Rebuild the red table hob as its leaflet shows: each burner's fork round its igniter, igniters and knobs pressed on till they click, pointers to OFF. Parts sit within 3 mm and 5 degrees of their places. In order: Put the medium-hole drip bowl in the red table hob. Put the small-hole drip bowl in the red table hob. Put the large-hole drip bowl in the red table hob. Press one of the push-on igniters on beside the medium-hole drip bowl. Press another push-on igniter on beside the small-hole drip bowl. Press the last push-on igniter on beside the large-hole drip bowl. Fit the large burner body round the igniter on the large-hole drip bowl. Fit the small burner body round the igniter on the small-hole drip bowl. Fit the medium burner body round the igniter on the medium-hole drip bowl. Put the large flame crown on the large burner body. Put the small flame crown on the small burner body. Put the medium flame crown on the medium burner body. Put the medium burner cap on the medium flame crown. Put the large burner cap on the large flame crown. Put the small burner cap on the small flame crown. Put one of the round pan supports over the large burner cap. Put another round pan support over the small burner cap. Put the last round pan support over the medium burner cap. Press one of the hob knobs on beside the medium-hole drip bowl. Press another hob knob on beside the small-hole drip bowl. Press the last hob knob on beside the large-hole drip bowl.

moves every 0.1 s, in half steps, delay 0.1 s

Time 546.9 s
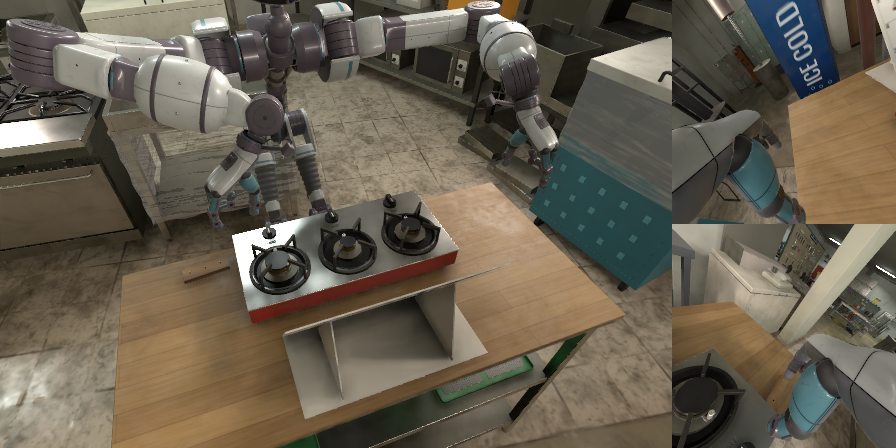C544 R434657419497600497422496437050t521510654i521607655m509554593e348573452 L629663467500600499444501583068t522502653i521382654m509446593e620611605

R410484438500454500500t500489500i500511500e367542571
R413488439500454500500t500491500e373574569
R413494439500454497500e378608569
R410498438500454497500e387614575
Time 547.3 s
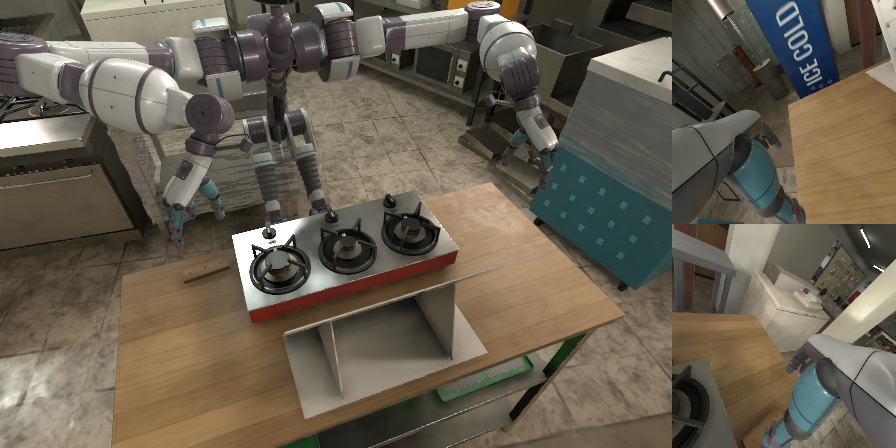C544 R417654406499600498447498415068t521498654i521618655m509554593e322588466 L629663467500600499444501583068t522502653i521382654m509446593e620611605

R406502437500454500500e402596580
R406508437500452500500e420570582
R409512437500452497500
R415520440500450497500
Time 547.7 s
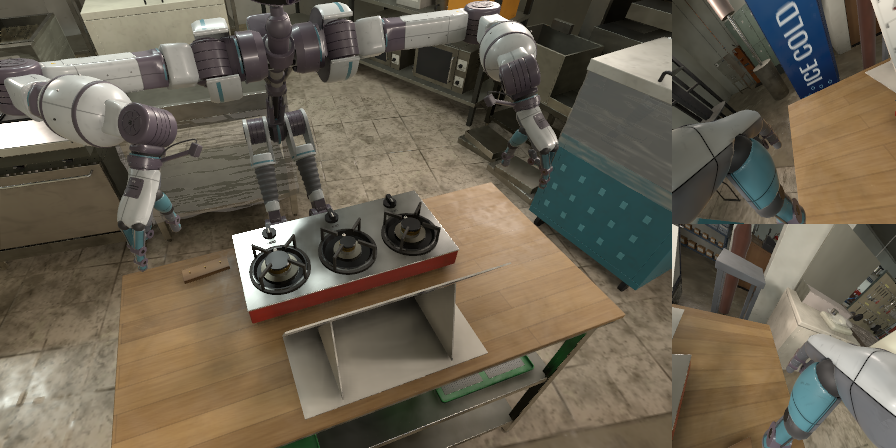C544 R397655393500600500479500402068t521497654i521618655m509554593e305604481 L629663467500600499444501583068t522502653i521382654m509446593e620611605

R422532444500452500500
R442540458500464500500
R464540473499478499500
R486528488499490499500
